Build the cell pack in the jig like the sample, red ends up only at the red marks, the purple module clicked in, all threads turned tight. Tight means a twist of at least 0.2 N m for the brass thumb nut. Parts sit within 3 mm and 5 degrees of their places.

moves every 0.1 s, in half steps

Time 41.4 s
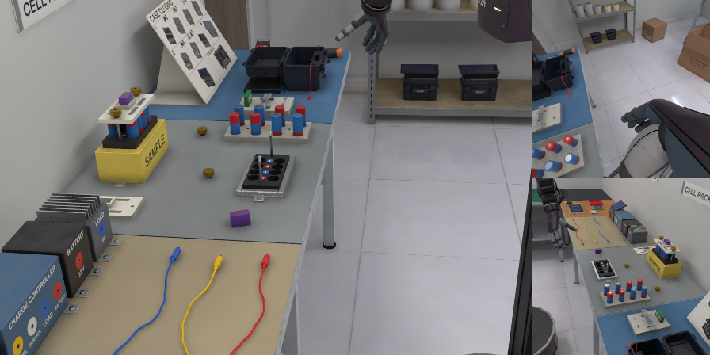C527 R539622652438575523569538561081t513490603i518589604m503590605r489590602l476588586e566529661

R501500498
B500500495
B502500481
B503501463
B504501448
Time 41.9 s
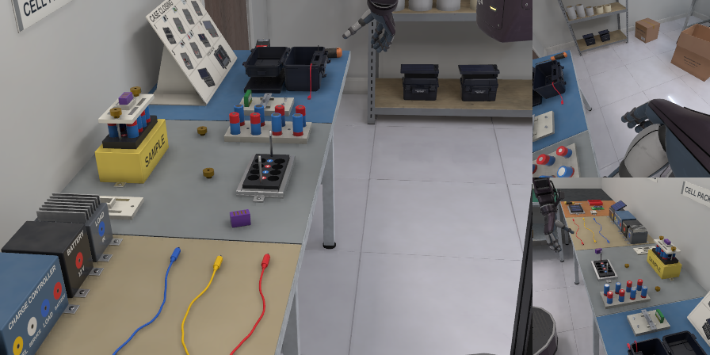C527 R546622657440575527574538556081t513490603i518589604m503590605r489590602l476588586e571529663

B505501439
B506501435
R499498498 B505501437
B504500446
B503500461
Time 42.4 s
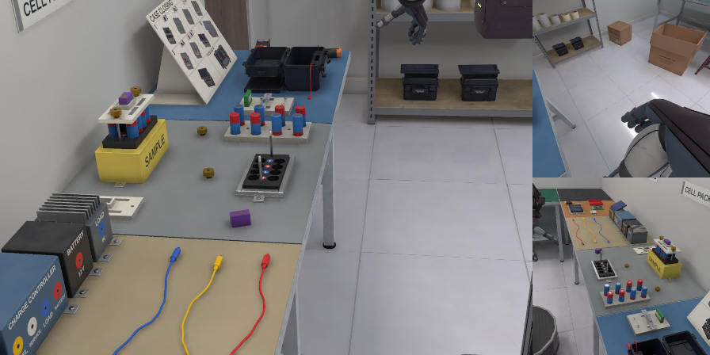C527 R567622669447575540584538538081t513490603i518589604m503590605r489590602l476588586e594529669

B502500478
hold
hold
hold
hold
hold
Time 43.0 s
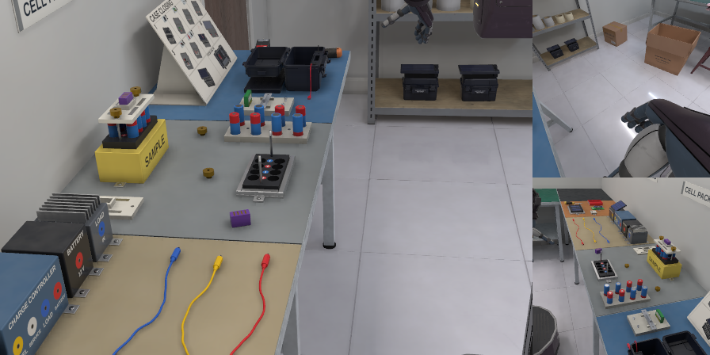C527 R570622670448575541585538536081t513490603i518589604m503590605r489590602l476588586e598529670

R499502498
R499508498e500508500
R499518498e500516500
R499528498e501526498
R499538498e501536498
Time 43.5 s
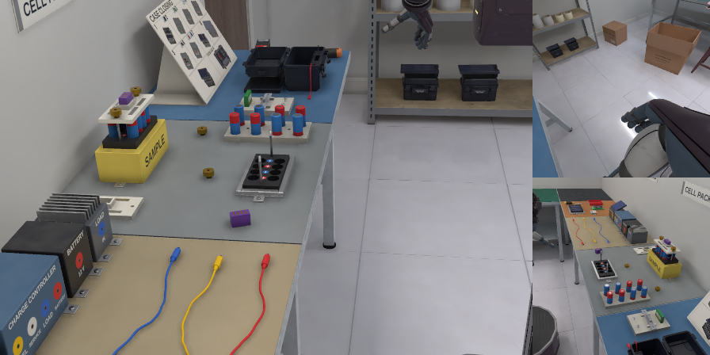C527 R570626670448575541585538536081t513490603i518589604m503590605r489590602l476588586e598532670

R501546498e500546500
R501556498e501558504
R499554498e503558505
R499552498e503556503
R499546498e500548500
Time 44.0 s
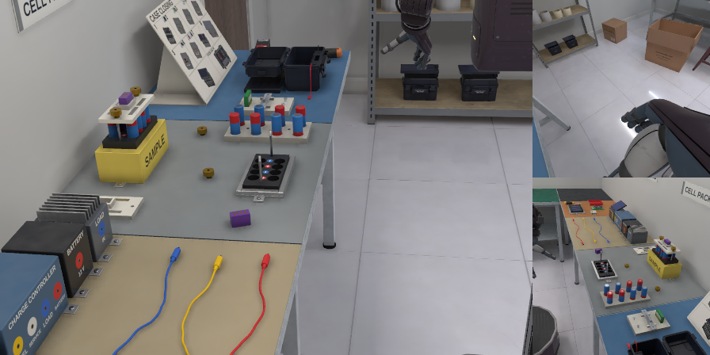C527 R570639670448575541585538536081t513490603i518589604m503590605r489590602l476588586e598545671

R499542498e498542499
R499540498e498538499
R499540498e501538498
R501544498e501542498
R501546498e501546498
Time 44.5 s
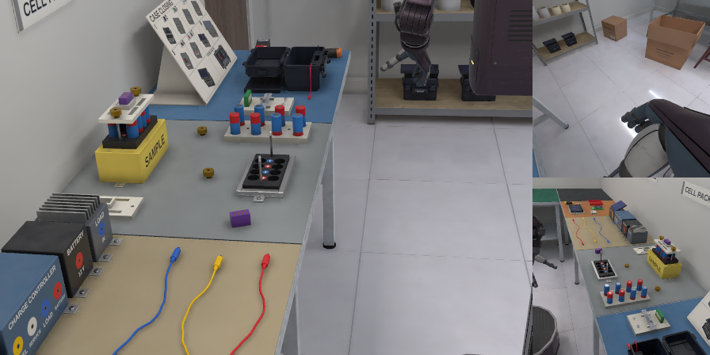C527 R570650670448575541585538536081t513490603i518589604m503590605r489590602l476588586e598556671

R499548498e500548500
R499548498e500550500
R499546498e500546500
R501544498e500544500
R501544498e500544500
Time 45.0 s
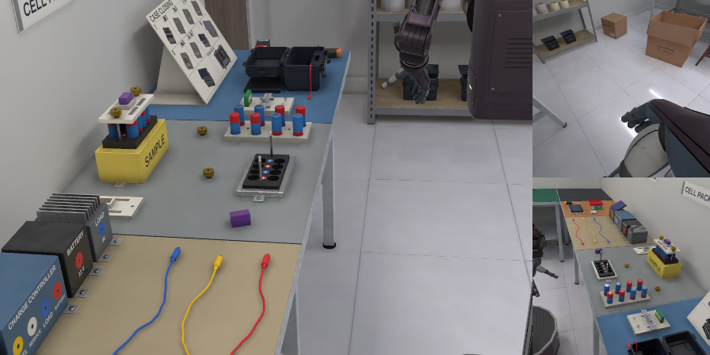C527 R570661670448575541585538536081t513490603i518589604m503590605r489590602l476588586e598568671

R501542498e500542500
R499538498e501538498
R499542498e500542500
R499544498e500544500
R499546498e500546500
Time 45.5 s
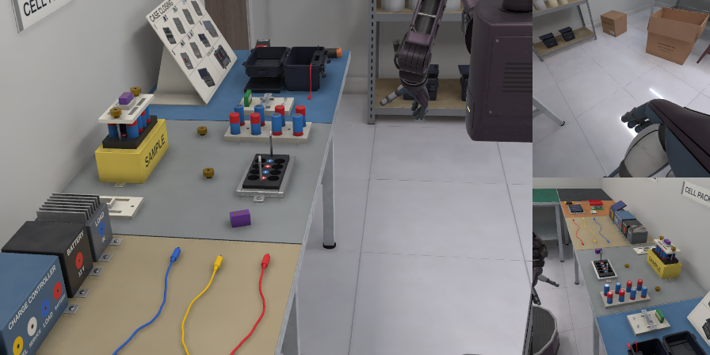C527 R570672670448575541585538536081t513490603i518589604m503590605r489590602l476588586e598578671

R499544498e501544498
R501548498e500546500
R501546498e500544500
R501540498e499538498
R499528498e498526493
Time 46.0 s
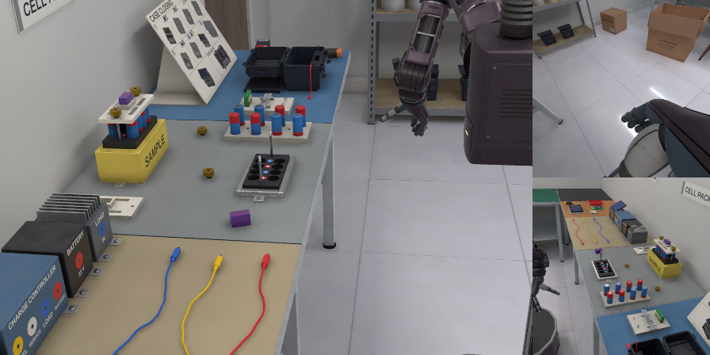C527 R570683670448575541585538537081t513490603i518589604m503590605r489590602l476588586e598589671

R499518498e499516496
hold
hold
hold
hold
Ri501500500r500493501l500499501
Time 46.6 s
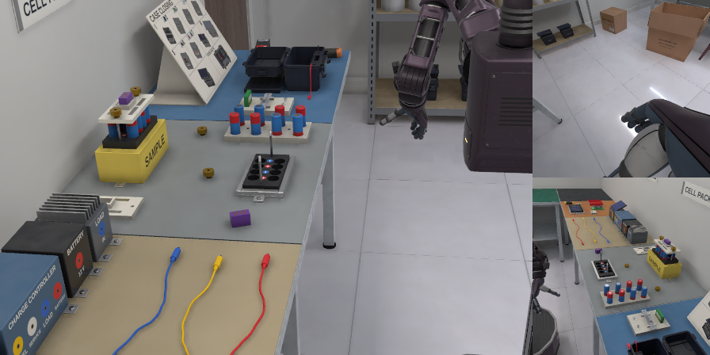C527 R570684670448575541585538536081t513490603i518589604m503590605r489590602l476588586e598591670

Rm501500500r500468497l501483506
Ri502500500m502500500r501447476l505456499
Rr502453458l506447476
Rr502475461l504463460
Rr500495476
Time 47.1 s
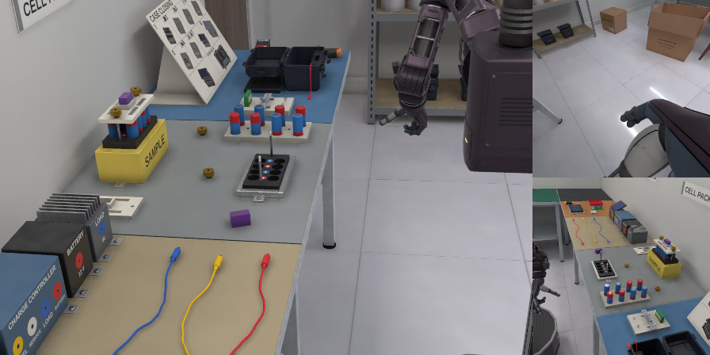C527 R570684670448575541585538536081t513490603i520589604m505590605r491534566l482533568e598591670

Rr500500490l500500484
Rr500500495l500501495
Rr501500498
R500500500501502502500r501500499
R499498504501506504500r500500499
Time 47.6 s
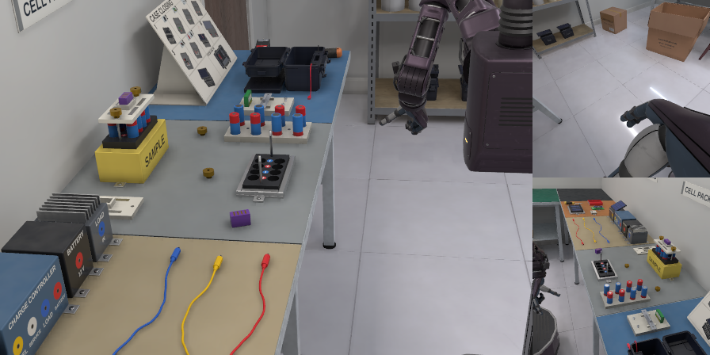C527 R570684670448575541585539536081t513489603i520589604m505590605r492534556l482533551e598591670

R496494507501512509500
R495490511502518515500
R494488513502522520500e523500499
R495486515504528522500e529502501
R494486519503532526500e531502501
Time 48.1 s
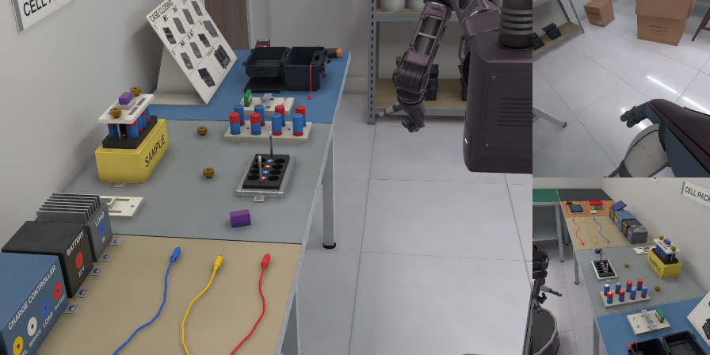C527 R569682674446567551584549524081t513489603i520589604m505590605r492534556l482533551e602591670

R495484522501538532500e532502497
R494484521502542536500e535500500
R494484521501546538500e538508499
R494484521500548542500e540510500
R492486520497552545500e542514498
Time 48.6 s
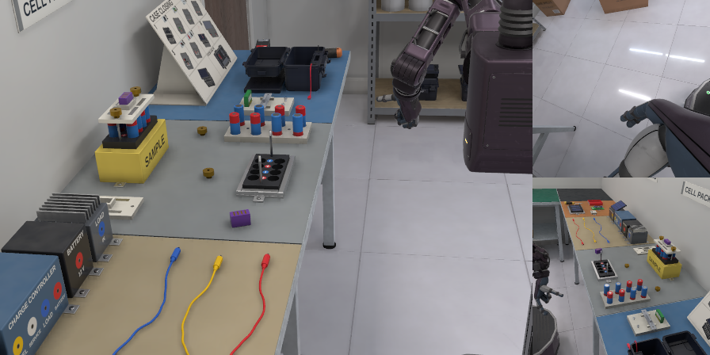C527 R567677680450551570569572496081t513489603i520589604m505590605r492534556l482533551e611592670

R490486520496554547500e542516500
R488490517494558548500e542522500
R487490515491560551500e538526499
R483494509488560553500e534530500
R479494508486560554500e532532499
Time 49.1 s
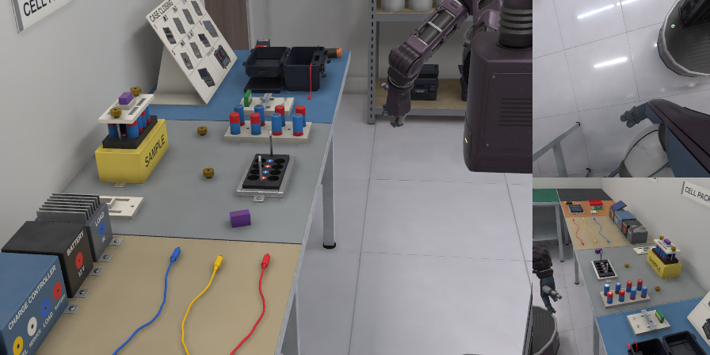C527 R565675685470540587524591467081t513489603i520589604m505590605r492534556l482533551e620597670

R474496504483560555500e527536500
R468496501481560555500e525538501
R463496497477560554500e520542502
R457494495475558553500e514540502
R452492494473556554500e506540502
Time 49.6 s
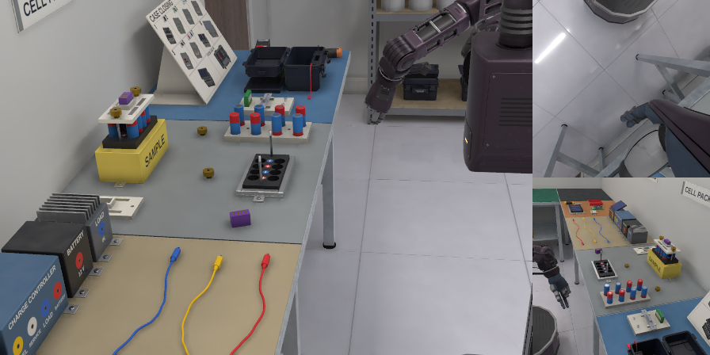C527 R558674686496547588462581455081t513489603i520589604m505590605r492534556l482533551e625607670

R449488491471554554500e499536502
R445486489470552551500e499534504
R441482488470548549500e494532505
R441478486469546547500
R440472486468542544500
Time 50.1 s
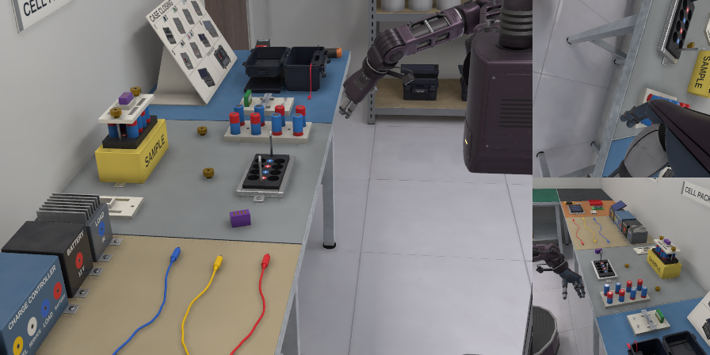C527 R545671683507569572417544466081t513489603i520589604m505590605r492534556l482533551e624614671

R441468486468540543500
R443466487469536539500
R445464487470534537500
R449462489471530535500
R453462490474528532500
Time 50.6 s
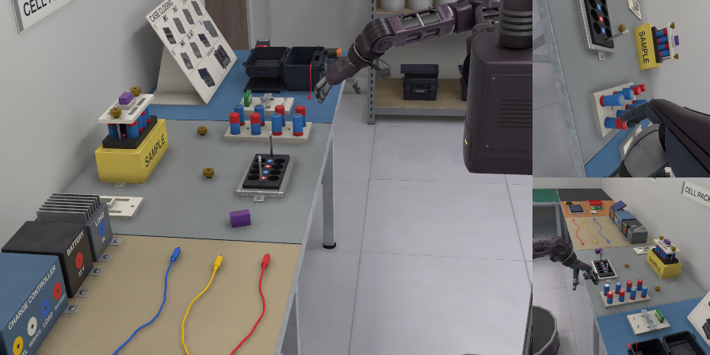C527 R533665679501586551402510486081t513489603i520589604m505590605r492534556l482533551e620615672

R457462489477524528500
R463464491478520525500
R467466492480518523500
R471468493482516519500
R477472493485512516500
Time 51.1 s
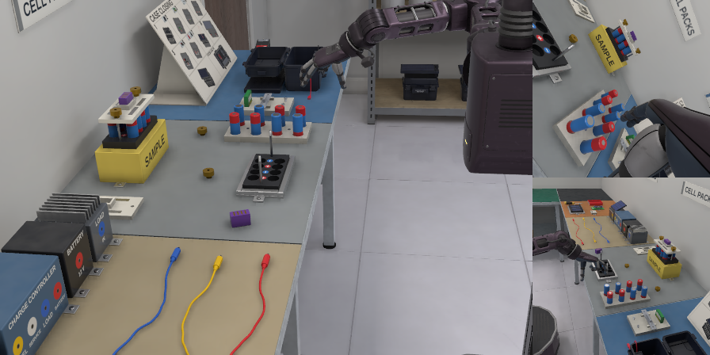C527 R522655677488594533401485506081t513489603i520589604m505590605r492534556l482533551e616616673

R483478495488510513500
R487482496491508510500
R490488497494504506500
hold
hold
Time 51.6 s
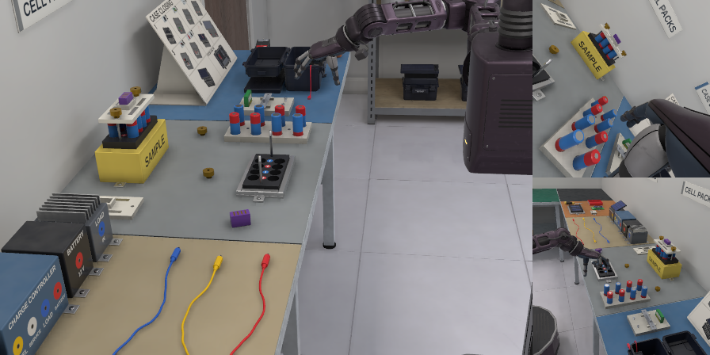C527 R519652676483595527403479513081t513489603i520589604m505590605r492534556l482533551e615616673

hold
hold
hold
R499498496
hold
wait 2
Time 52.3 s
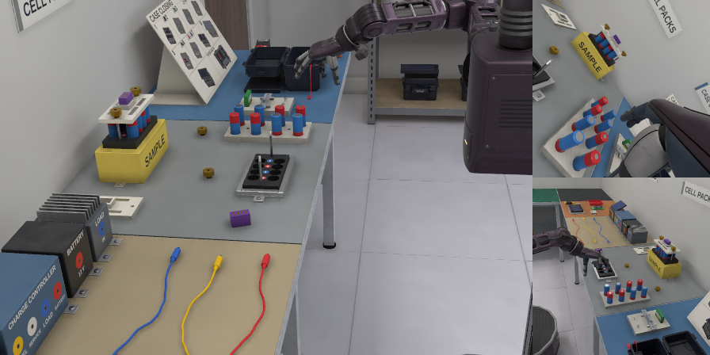C527 R519652676483595527403479513081t513489603i520589604m505590605r492534556l482533551e615616673

R483512501t500505501i500493501m500494500
R467526505t500512501i500485501m500488500
R454538507m500488500
R450540506502502501500t500513500i500489500m500488500
R455536505t500512500i500489500m500488500
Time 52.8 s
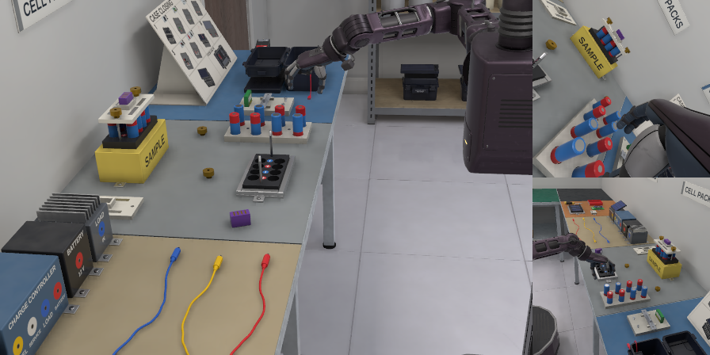C527 R510659678483595527403479513058t513504604i520573605m505575605r492534556l482533551e608617674

R465526504t500513500i500489500m500488500
R480514502t500507500i500498500m500498500l501500499
Rt501524496i499490499m500490498r500500498l501500498
Rt500503500i500498500m500496500r501500500l501500500
Rt501512498i500491499m500491499r500500499l500500499
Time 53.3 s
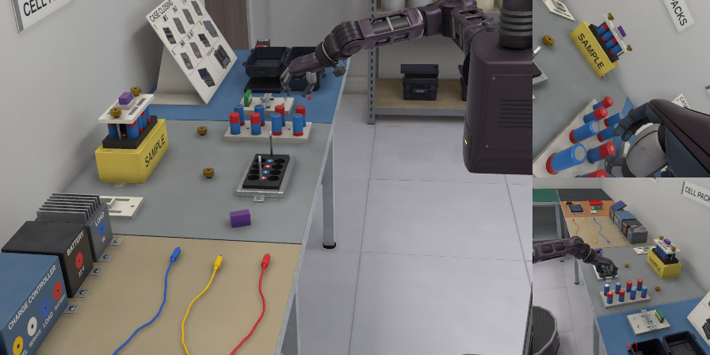C527 R507662678483595528403479513027t513522603i519561605m505563605r492534555l482533550e603618674

Rt499492501i501502500m500500501r500500501l500500501
hold
R499502496
R499516491
R496534486
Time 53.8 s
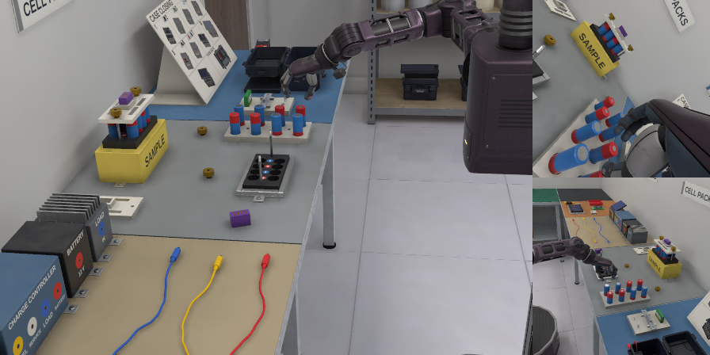C527 R507663677483595528403479513034t512516604i520563605m505563605r492534555l482533550e603618674

R495546484
R496550484498500499500
R497548489
R498542493
R499536496
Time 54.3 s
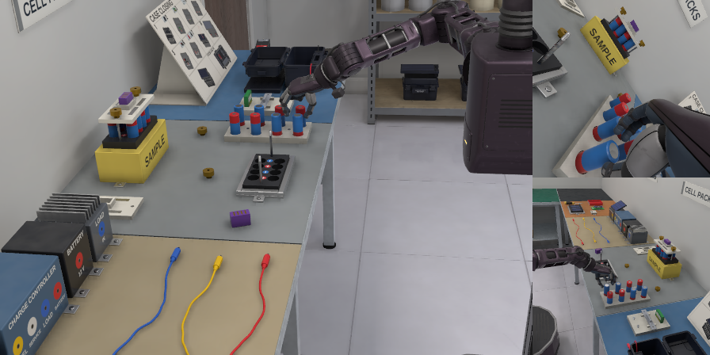C527 R506675675483595527403479513034t512516604i520563605m505563605r492534555l482533550e600620674

R501530498
R501518498
hold
R501500498
R501500498
hold
Rt500505500i500496500m500495500
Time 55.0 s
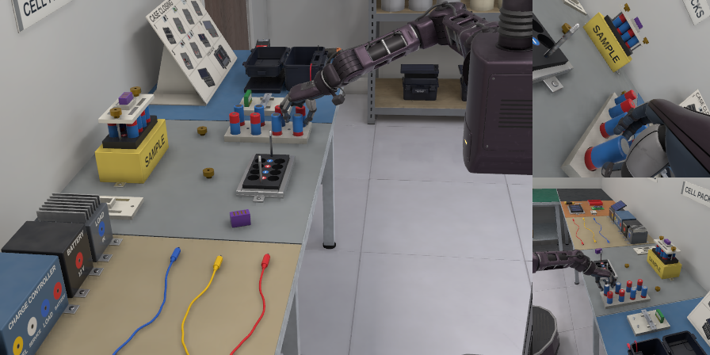C527 R506678675483595527403479514034t512516604i520563605m505563605r492534555l482533550e599621674

hold
Ri500495500m500495500
Rt500504500i500496500m500495500
Ri500496500m500495500
Rt500499500i500496500m500494500
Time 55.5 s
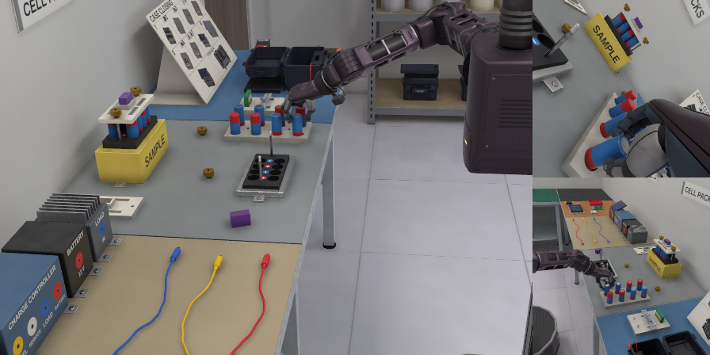C527 R506678675483595527403479513023t512520604i520556605m505556606r492534555l482533550e599621674

Ri500495500m500500499
Ri500495500m500501499
Ri500495500
Rt501507499i499498499m500495499
Rt502513497i499497498m500492498r500500498l500500498
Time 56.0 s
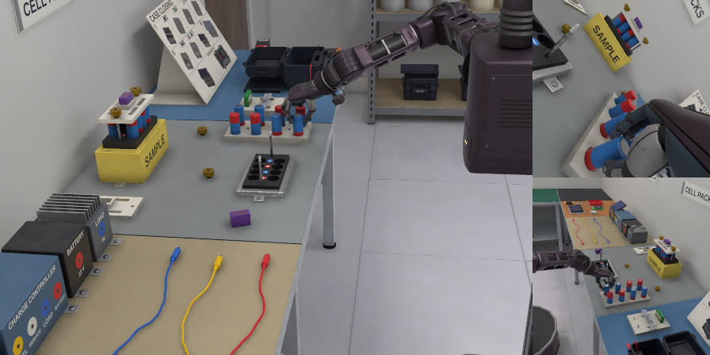C527 R506678675483595527403479513022t512519604i520553605m505554605r492534555l482533550e599621674

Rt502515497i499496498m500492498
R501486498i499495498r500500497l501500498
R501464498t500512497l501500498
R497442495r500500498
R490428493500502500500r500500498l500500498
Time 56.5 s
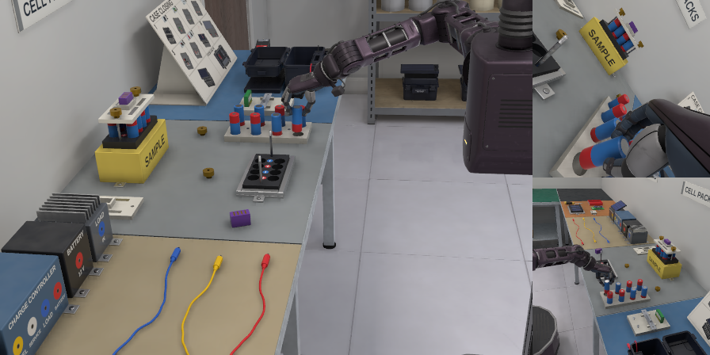C527 R505671675483595527403479514020t513521604i520553605m505553605r492533552l483533547e600620674

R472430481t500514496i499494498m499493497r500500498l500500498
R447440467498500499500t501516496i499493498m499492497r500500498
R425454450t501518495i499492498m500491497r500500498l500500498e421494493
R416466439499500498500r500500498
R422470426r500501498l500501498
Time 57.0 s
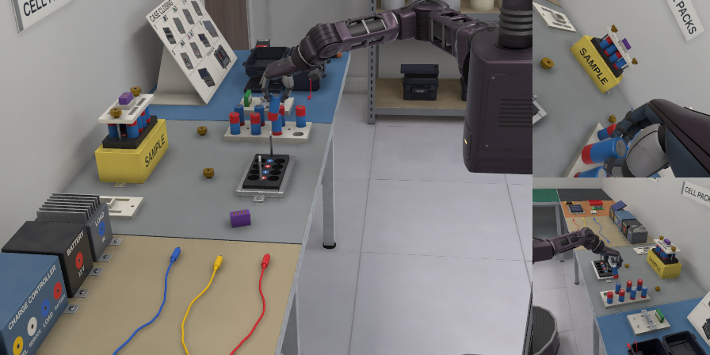C527 R490659665485595526403481514012t513526603i520551605m506550604r492533549l482533544e586618673

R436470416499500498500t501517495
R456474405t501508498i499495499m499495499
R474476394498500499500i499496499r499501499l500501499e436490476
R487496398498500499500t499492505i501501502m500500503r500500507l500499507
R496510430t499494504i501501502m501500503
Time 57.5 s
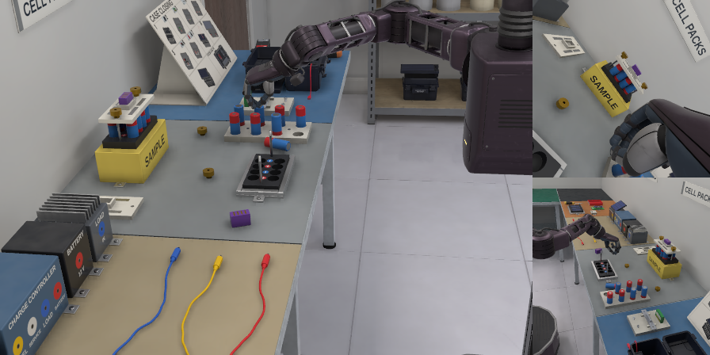C527 R482655642486596524403482515000t513534603i519546604m505544604r492534551l482533546e568617666

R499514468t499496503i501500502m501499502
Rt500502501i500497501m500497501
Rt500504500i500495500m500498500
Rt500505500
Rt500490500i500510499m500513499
